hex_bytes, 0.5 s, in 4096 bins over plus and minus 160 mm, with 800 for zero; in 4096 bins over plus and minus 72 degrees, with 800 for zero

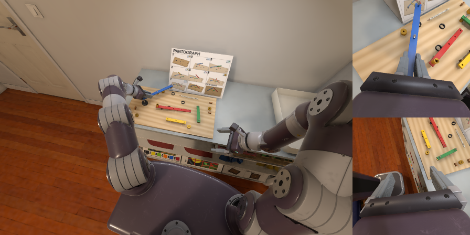R 197 631 278, -59 73 34, 36 -14 92, 94. L -184 754 672, 60 70 38, 53 0 -85, 19. Base. Head 19 57. Camera 842, 0 84 54, 100 0 0

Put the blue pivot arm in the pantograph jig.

8037FF8028008008000007457D690D77A80386FFEE800800800800800
